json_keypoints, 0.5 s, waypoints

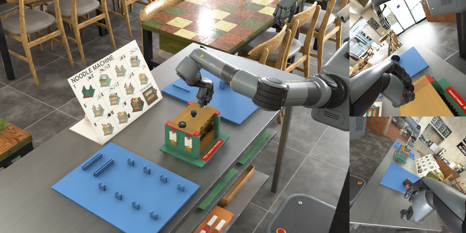R 468 -359 280, -1 -1 -100, 33 94 -1, 31, tips 17 23 123, 26 70 125, 6 70 125, -15 70 121. L 498 317 174, 0 -1 -100, -4 100 -1, 20, tips 17 -27 123, 25 -64 124, 6 -63 124, -14 -58 121. Base. Camera -263 1582 1172, 47 -66 -59, -81 -58 0
{"right": {"points": [469.0, -357.4, 399.5, 460.0, -382.6, 279.8, 476.8, -334.8, 279.3], "thumb": [16.7, 23.2, 123.3], "index": [25.7, 70.4, 124.5], "middle": [5.6, 70.3, 124.7], "ring": [-14.7, 70.4, 121.2]}, "left": {"points": [498.1, 318.3, 294.3, 497.3, 336.8, 174.1, 499.1, 296.6, 174.6], "thumb": [16.7, -26.9, 123.2], "index": [25.1, -64.2, 124.2], "middle": [5.6, -63.1, 124.4], "ring": [-13.6, -58.1, 121.2]}, "base": [0.0, 0.0, 0.000]}

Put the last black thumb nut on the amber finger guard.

{"right": {"points": [468.5, -356.6, 399.8, 459.7, -382.0, 280.1, 476.4, -334.1, 279.5], "thumb": [16.7, 23.4, 123.3], "index": [25.7, 70.5, 124.0], "middle": [5.6, 69.9, 124.7], "ring": [-14.6, 69.9, 121.2]}, "left": {"points": [498.1, 317.8, 287.5, 496.9, 329.8, 167.5, 498.0, 304.6, 167.6], "thumb": [19.3, -49.7, 116.2], "index": [24.1, -49.1, 119.2], "middle": [5.6, -55.2, 121.5], "ring": [-13.2, -58.8, 121.2]}}
